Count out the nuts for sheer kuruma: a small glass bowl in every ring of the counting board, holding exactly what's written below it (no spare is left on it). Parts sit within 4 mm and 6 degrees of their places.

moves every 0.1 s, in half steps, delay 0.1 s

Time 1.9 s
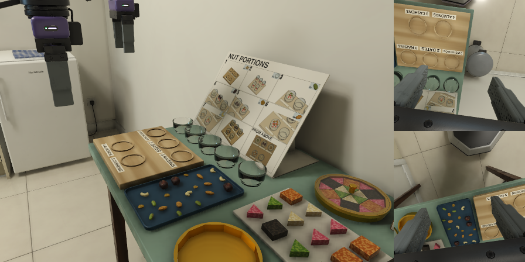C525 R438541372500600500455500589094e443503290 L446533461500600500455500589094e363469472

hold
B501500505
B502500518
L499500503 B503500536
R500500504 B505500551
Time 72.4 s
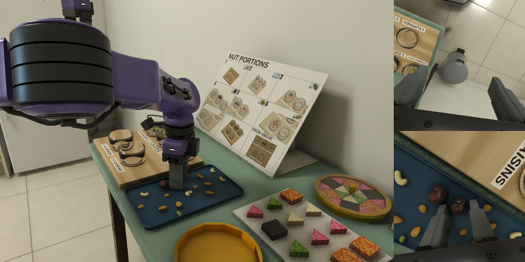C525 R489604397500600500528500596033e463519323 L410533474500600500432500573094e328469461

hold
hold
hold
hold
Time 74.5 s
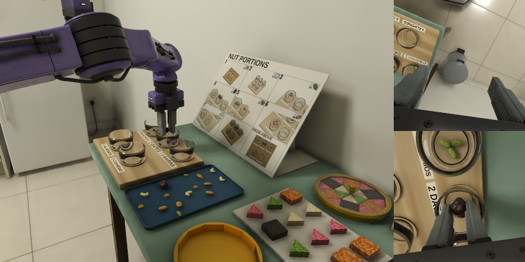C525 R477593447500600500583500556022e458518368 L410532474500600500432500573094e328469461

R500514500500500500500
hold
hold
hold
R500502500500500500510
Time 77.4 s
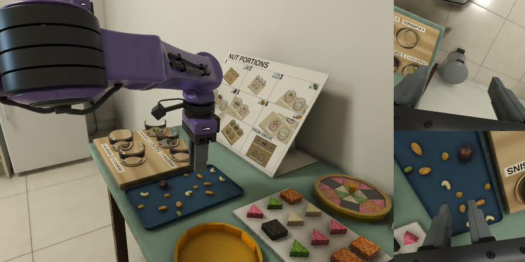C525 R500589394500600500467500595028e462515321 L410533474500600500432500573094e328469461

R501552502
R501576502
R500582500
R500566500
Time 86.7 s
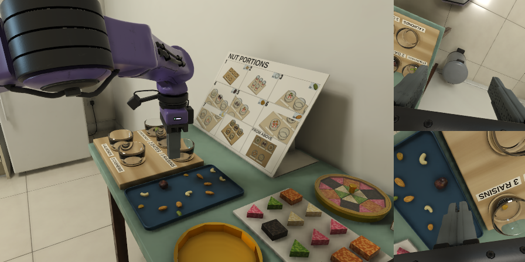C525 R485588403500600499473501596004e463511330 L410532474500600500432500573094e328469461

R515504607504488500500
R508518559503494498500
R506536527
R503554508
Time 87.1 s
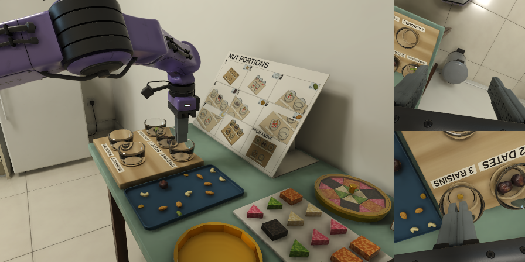C525 R489588427500600500464500593004e462512350 L410533474500600500432500573094e328469461

R502558503
R500548500
R500530500
hold
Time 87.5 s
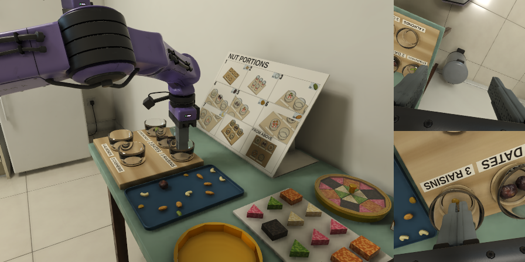C525 R489597428500600500464500593004e463516352 L410533474500600500432500573094e328469461

hold
hold
hold
R500500500500500500510
hold
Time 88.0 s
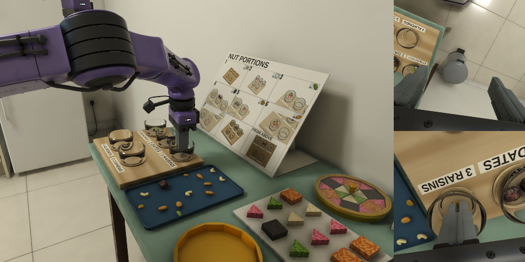C525 R489598428500600500464500593004e463517352 L410533474500600500432500573094e328469461

hold
hold
hold
hold
hold
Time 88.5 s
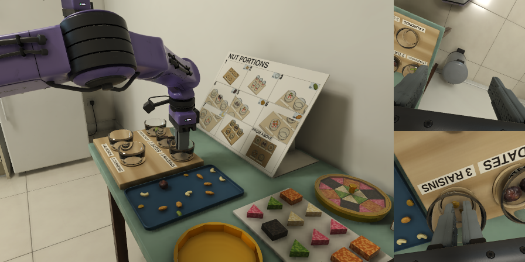C525 R489598428500600500464500593014e463517352 L410533474500600500432500573094e328469461

hold
R500468500
R499434498
R494400487500498500500
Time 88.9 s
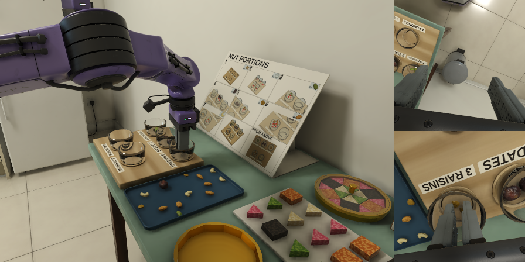C525 R489596428500600500464500593014e463517352 L410533474500600500432500573094e328469461

R487390465
R472412423
R458446380498496501513e498476365
R447476344
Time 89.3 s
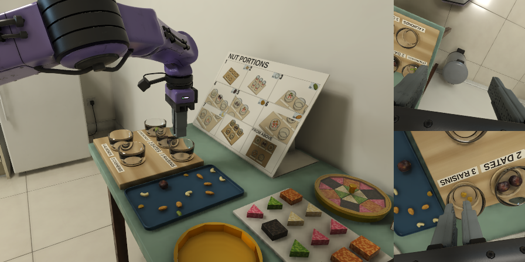C525 R487581421501600500463500593014e462509345 L410533474500600500432500573094e328469461

R438494328498496501500
R434516321498496501500
R432538325498494501500
R437556348499494503500
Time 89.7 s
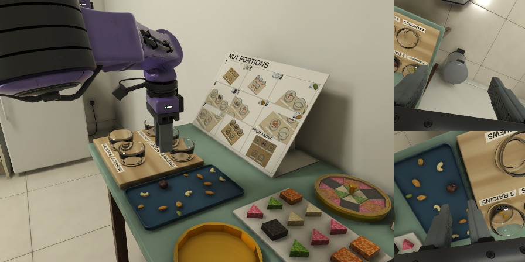C525 R478580395501600500461500592027e460510318 L410532474500600500432500573094e328469461

R448562379
R465548425
hold
R490512485
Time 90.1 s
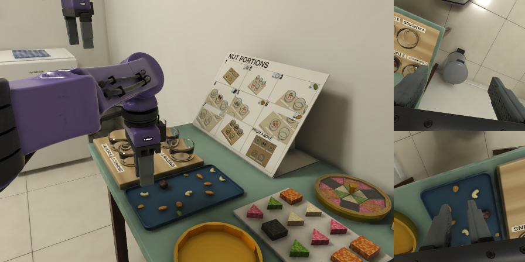C525 R471588376500600501459499591027e452523296 L410532474500600500432500573094e328469461

hold
hold
hold
hold
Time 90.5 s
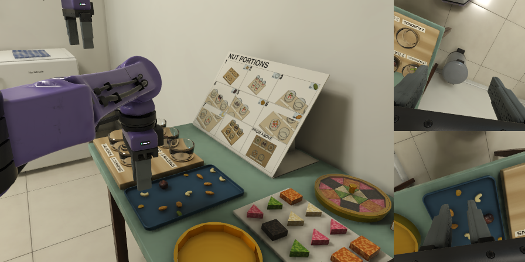C525 R470589375500600500459500591027e451525294 L410533474500600500432500573094e328469461

hold
R500528500500496500493
R500554500500492500500
R500578500
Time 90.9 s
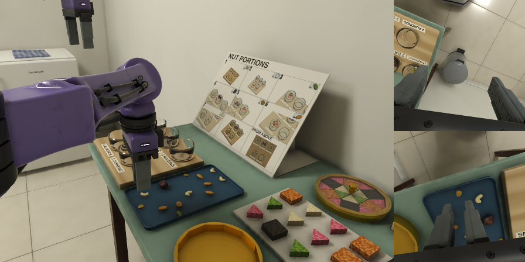C525 R470591375500600500458500591020e451525294 L410532474500600500432500573094e328469461

R500582500
R500564500
R500540500
R500518500
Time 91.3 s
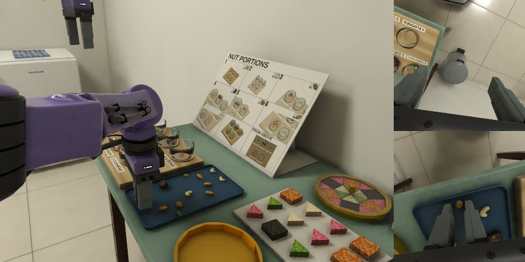C525 R470603375500600500456500590020e453525296 L410533474500600500432500573094e328469461

hold
hold
hold
hold
R500500500500500500489
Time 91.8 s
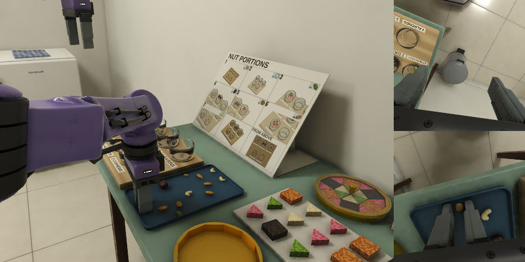C525 R470604375500600500456500590020e453525296 L410533474500600500432500573094e328469461

hold
hold
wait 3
R500470500
R500442504
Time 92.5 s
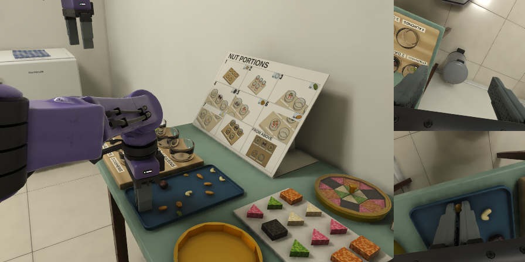C525 R471604375500600500456500590010e453525297 L410533474500600500432500573094e328469461

R509414525
R521406551
R539426589
R551456622e549426630
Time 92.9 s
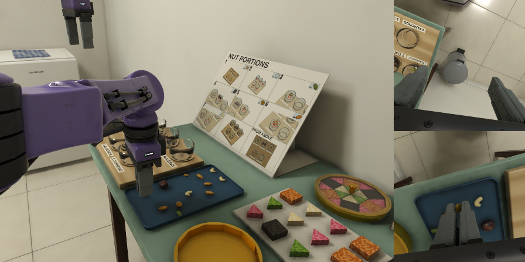C525 R472594378500600501456499590010e454522298 L410532474500600500432500573094e328469461

R558480648e550440661
R561494663e541462674
R561498668e529482677
R561500663
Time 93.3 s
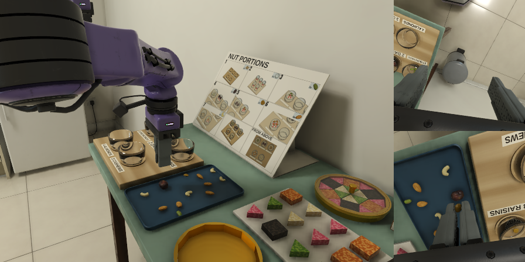C525 R481588398500600499456501590010e461512320 L410533474500600500432500573094e328469461

R552500643
R542504613
R528518572
R515534538
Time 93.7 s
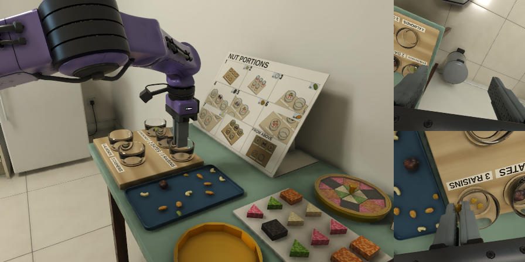C525 R489588421499600499456500590010e463512345 L410533474500600500432500573094e328469461

R507544515
R505548504
R503538501
R500524500
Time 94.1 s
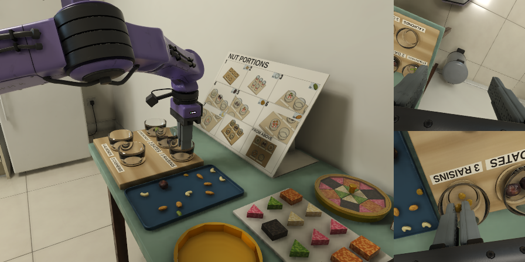C525 R491594426499600500456500590010e463515350 L410532474500600500432500573094e328469461

hold
hold
hold
hold
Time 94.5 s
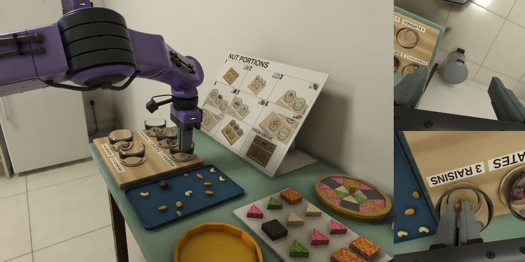C525 R491597426500600500456500590010e463517351 L410533474500600500432500573094e328469461

R500500500500500500506
hold
hold
hold
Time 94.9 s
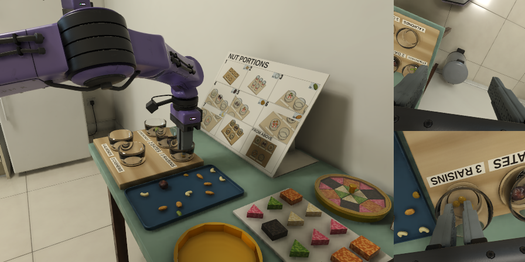C525 R491597426500600500456500590016e463517351 L410533474500600500432500573094e328469461

hold
hold
R500468500
R502434496
R510404479500506500500
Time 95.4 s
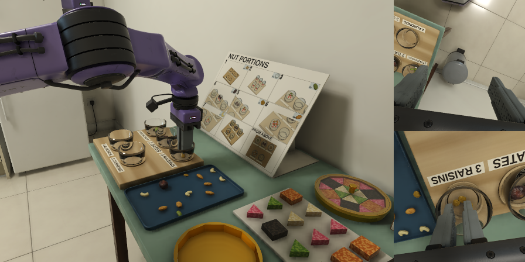C525 R491595426500600500456500590016e463516350 L410533474500600500432500573094e328469461

R523400451500512500500
R543440408500524500500
R561492370500532500512
R567536354498536501500
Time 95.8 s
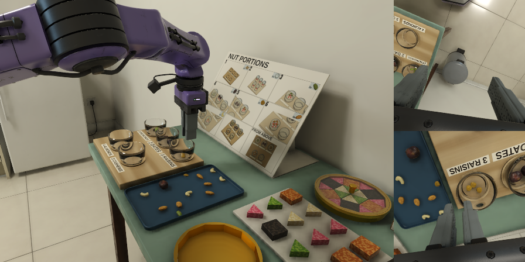C525 R495582417500600501463500593016e462510344 L410533474500600500432500573094e328469461

R564554363498534501500
R542546403498524501500
hold
hold
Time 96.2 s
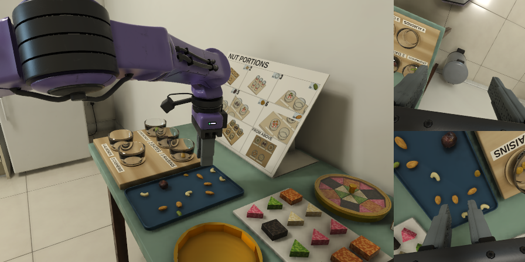C525 R505589398500600500479499598028e463513328 L411532474500600500432500573094e328469461

R501504494
hold
hold
hold
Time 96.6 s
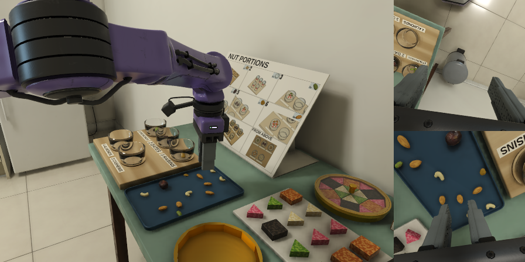C525 R505590396500600500480500598028e463514327 L410533474500600500432500573094e328469461

hold
hold
R500524500500504500493
R501550502500506500500
R501574502500506500500
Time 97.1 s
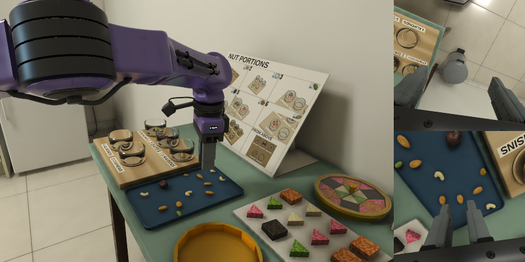C525 R505590396500600500481500598021e463514327 L410532474500600500432500573094e328469461

R501580502
R500564500
R500540500
hold
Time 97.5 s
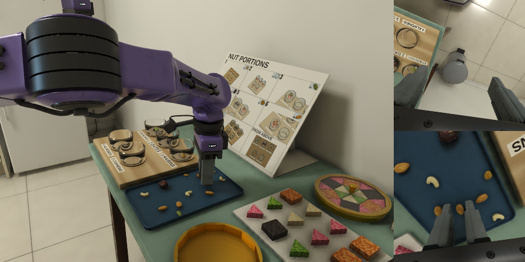C525 R505602397500600500483500599021e464518329 L410533474500600500432500573094e328469461

hold
hold
hold
R500500500500500500488
hold
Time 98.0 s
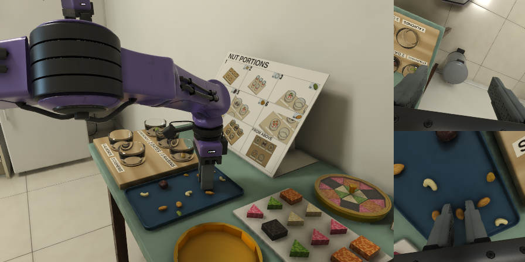C525 R505604397500600500483500599021e465519329 L410533474500600500432500573094e328469461

R500502500
hold
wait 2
R498470501
R493438504
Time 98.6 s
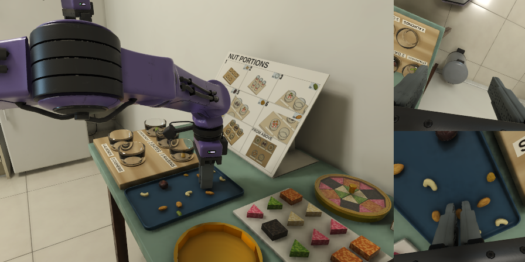C525 R505604397500600500483500599011e465519329 L410532474500600500432500573094e328469461

R473404520500496500500
R443392541500490500500
R408412567500484500500
R380444587500480500500
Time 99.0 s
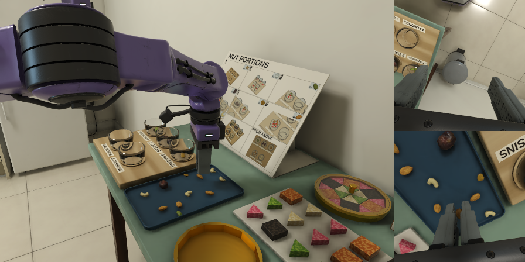C525 R502593399500600500482500598011e463514328 L410532474500600500432500573094e328469461

R363474601500478500500
R354490606498476501500
R350496611500476500500
R348500611501474502500
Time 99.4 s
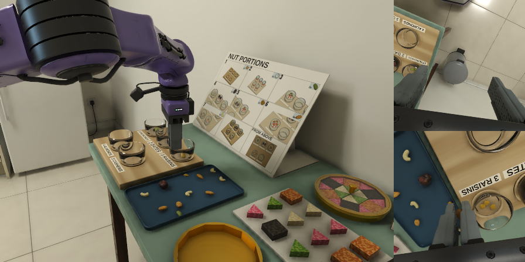C525 R483585414501600500471500596011e462509335 L410533474500600500432500573094e328469461

R348500611501474502500
R353500607501476502500
R370502594501478502500
R394504579501482502500
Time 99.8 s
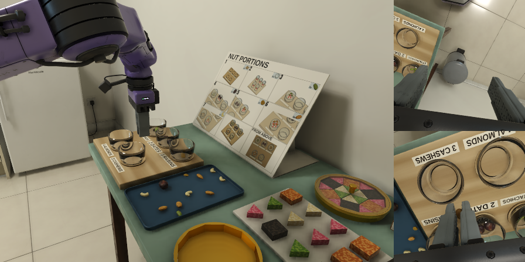C525 R459585431501600500458501591011e460507351 L410532474500600500432500573094e328469461

R430522550
R462542529
R485562510
R495568503
